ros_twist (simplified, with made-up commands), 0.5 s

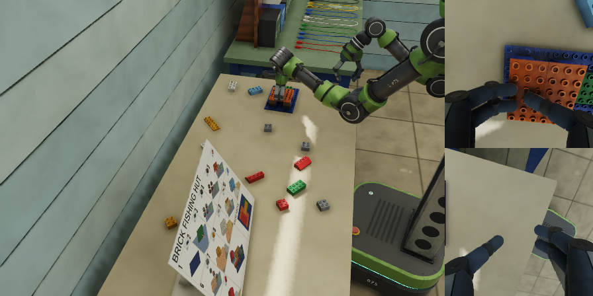R 400 -149 864, 0 0 -100, -81 -59 0, 45, tips 0 -31 145, 12 31 146, -12 31 146. L 622 33 792, 1 3 -100, 25 -97 -3, 8, tips 0 15 129, 12 -11 128, -12 -8 128. Base. Camera 89 1280 1724, 42 -61 -67, -84 -54 -4

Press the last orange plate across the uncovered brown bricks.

right_twist: {linear: {x: 0.002, y: 0.000, z: -0.001}, angular: {x: 0.00, y: 0.00, z: 0.00}}
right_gripper: {position: 0.045}
right_thumb: {thumb_x: 0.000, thumb_y: 0.000, thumb_z: 0.000}
right_index: {index_x: 0.000, index_y: 0.000, index_z: 0.000}
right_middle: {middle_x: 0.000, middle_y: 0.000, middle_z: 0.000}
left_twist: {linear: {x: 0.001, y: 0.000, z: 0.050}, angular: {x: 0.00, y: 0.00, z: 0.00}}
left_gripper: {position: 0.005}
left_thumb: {thumb_x: 0.000, thumb_y: 0.000, thumb_z: 0.000}
left_index: {index_x: 0.000, index_y: 0.006, index_z: 0.001}
left_middle: {middle_x: 0.000, middle_y: 0.006, middle_z: 0.001}
cmd_vel: {linear: {x: 0.000, y: 0.000}, angular: {z: 0.000}}
